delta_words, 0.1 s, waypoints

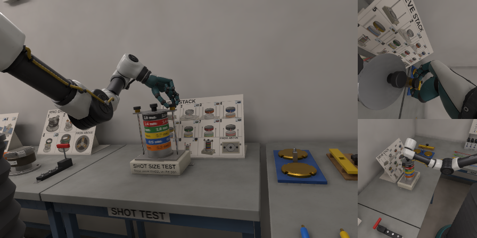R -43 94 930, 41 83 -38, 69 0 73, 30, tips 15 25 124, 24 71 126, 6 69 126, -10 43 56, -22 41 51. Base. Camera 367, -2 17 99, 99 11 0

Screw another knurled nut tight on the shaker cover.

R left 1 up 1 near 1 ccw 12 open 12t500493500i499506500m500507499r500499504l500499503 B500500500
